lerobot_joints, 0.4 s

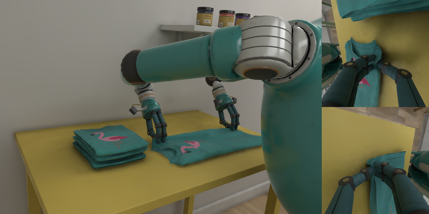R joints 93 44 -85 65 113 -100 -142, 457 -188 784, -61 -1 -79, -79 0 61, 0, tips 0 -10 144, 12 3 146, -12 3 146. L joints 89 42 -76 61 -73 105 38, 466 185 786, -61 0 -79, 79 -1 -61, 0, tips 0 10 145, 12 -5 147, -12 -4 147. Torso joints 426. Base. Camera -267 702 1138, 79 -56 -25, -56 -83 7
{"right_j1.pos": 92.9, "right_j2.pos": 44.2, "right_j3.pos": -85.3, "right_j4.pos": 64.8, "right_j5.pos": 113.3, "right_j6.pos": -99.6, "right_j7.pos": -141.6, "right_grip.pos": 0, "right_thumb_x.pos": 0.0, "right_thumb_y.pos": -10.1, "right_thumb_z.pos": 144.5, "right_index_x.pos": 11.5, "right_index_y.pos": 2.7, "right_index_z.pos": 146.1, "right_middle_x.pos": -11.5, "right_middle_y.pos": 3.3, "right_middle_z.pos": 146.3, "left_j1.pos": 89.1, "left_j2.pos": 41.9, "left_j3.pos": -76.0, "left_j4.pos": 60.9, "left_j5.pos": -72.8, "left_j6.pos": 104.8, "left_j7.pos": 37.9, "left_grip.pos": 0, "left_thumb_x.pos": 0.0, "left_thumb_y.pos": 10.2, "left_thumb_z.pos": 145.0, "left_index_x.pos": 11.5, "left_index_y.pos": -5.4, "left_index_z.pos": 146.7, "left_middle_x.pos": -11.5, "left_middle_y.pos": -4.0, "left_middle_z.pos": 146.5, "t1.pos": 426.1, "forward.pos": 0.0, "left.pos": 0.0, "turn_left.pos": 0.0}

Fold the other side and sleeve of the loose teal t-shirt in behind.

{"right_j1.pos": 92.9, "right_j2.pos": 45.0, "right_j3.pos": -85.1, "right_j4.pos": 66.1, "right_j5.pos": 112.9, "right_j6.pos": -98.6, "right_j7.pos": -141.3, "right_grip.pos": 0, "right_thumb_x.pos": 0.0, "right_thumb_y.pos": -5.1, "right_thumb_z.pos": 140.5, "right_index_x.pos": 11.5, "right_index_y.pos": 3.7, "right_index_z.pos": 143.1, "right_middle_x.pos": -11.5, "right_middle_y.pos": 3.3, "right_middle_z.pos": 143.3, "left_j1.pos": 89.3, "left_j2.pos": 42.5, "left_j3.pos": -75.9, "left_j4.pos": 62.1, "left_j5.pos": -73.3, "left_j6.pos": 104.1, "left_j7.pos": 38.6, "left_grip.pos": 0, "left_thumb_x.pos": 0.0, "left_thumb_y.pos": 4.2, "left_thumb_z.pos": 141.0, "left_index_x.pos": 11.5, "left_index_y.pos": -4.4, "left_index_z.pos": 143.7, "left_middle_x.pos": -11.5, "left_middle_y.pos": -3.0, "left_middle_z.pos": 143.5, "t1.pos": 426.1, "forward.pos": -0.2, "left.pos": 0.0, "turn_left.pos": 0.0}
